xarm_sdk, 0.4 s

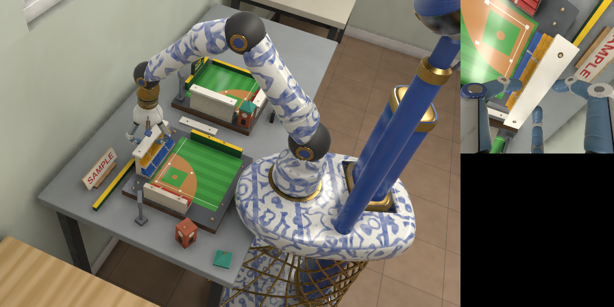R 509 -150 934, 1 0 -100, 93 -38 1, 53, tips 0 -35 137, 29 17 135, -29 17 135. Base. Camera 358 778 1934, -8 -66 -74, -99 -1 12
arm.set_servo_cartesian([509.2, -150.3, 933.9, 179.5, -0.4, 67.9])
arm.set_gripper_position(314)
arm.move_thumb(0.0, -35.0, 137.1)
arm.move_index(29.2, 17.3, 135.3)
arm.move_middle(-29.1, 17.3, 135.5)
base.move(0.0, 0.0, 0.0)

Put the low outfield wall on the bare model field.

arm.set_servo_cartesian([531.2, -123.9, 981.3, 179.4, -0.4, 67.9])
arm.set_gripper_position(213)
arm.move_thumb(0.0, -28.3, 134.4)
arm.move_index(22.3, 12.9, 132.2)
arm.move_middle(-21.9, 12.6, 132.1)
base.move(0.2, -0.1, 0.0)
